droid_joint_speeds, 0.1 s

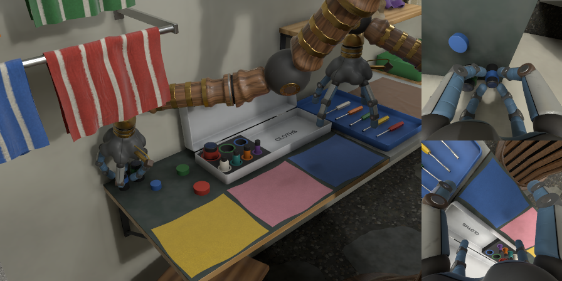R joints -20 -9 -8 124 -1 -115 -63, 402 -64 951, 0 0 -100, 0 100 0, 195, tips 0 -110 179, 109 0 179, 0 109 179, -109 0 179. L joints -4 34 61 66 -18 -71 -87, 711 568 831, 29 5 -96, -79 58 -21, 42, tips 0 31 179, 30 0 179, 0 -31 179, -30 0 179. Torso joints 567. Base. Camera -261 929 1541, 70 -50 -52, -60 -80 -5

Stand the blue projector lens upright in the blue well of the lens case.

[0.00, 0.00, 0.00, 0.00, 0.00, 0.00, 0.00, 0.00, 0.000, 0.000, 0.000, 0.000, 0.000, 0.000, 0.000, 0.000, 0.000, 0.000, 0.000, 0.000, 0.00, 0.00, 0.00, 0.00, 0.00, 0.00, 0.00, 0.81, 0.000, -0.042, -0.001, -0.052, 0.000, -0.001, 0.000, 0.054, -0.002, 0.054, 0.000, -0.001, 0.000, 0.000, 0.000, 0.00]
